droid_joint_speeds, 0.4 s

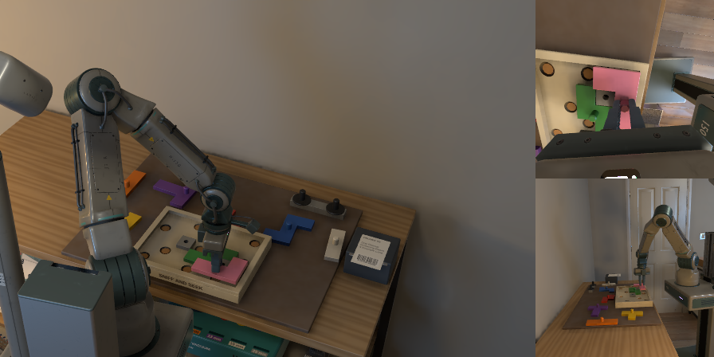R joints -36 43 -74 141 65 46 -1, 341 -136 88, 0 0 -100, -100 -6 0, 15. Torso joints 539. Base. Camera -980 -472 1363, 79 14 -59, 21 -98 6

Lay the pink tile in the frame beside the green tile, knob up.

[0.08, 0.03, 0.11, 0.02, 0.11, -0.06, -0.08, 0.93, 0.000, 0.000, 0.000, 0.000]
